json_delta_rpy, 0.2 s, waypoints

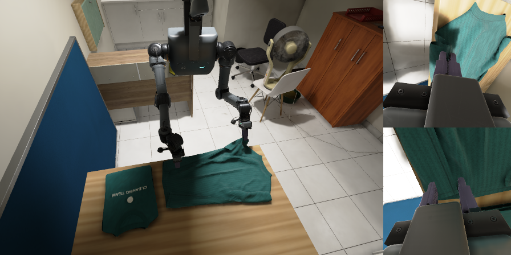R 666 -147 863, 1 0 -100, 99 11 1, 41. L 512 319 860, 55 6 -83, 83 9 55, 6. Base. Camera 1256 -118 1838, -66 6 -75, 9 100 1

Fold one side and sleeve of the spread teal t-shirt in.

{"right": {"position": {"x": -0.1, "y": 0.5, "z": -0.1}}, "left": {"position": {"x": -15.3, "y": -1.3, "z": -7.4}, "rotation": {"roll": 0.5, "pitch": -5.4, "yaw": 0.0}}, "base": {"forward": 0.1, "left": 0.0, "turn_left": 0.0}}
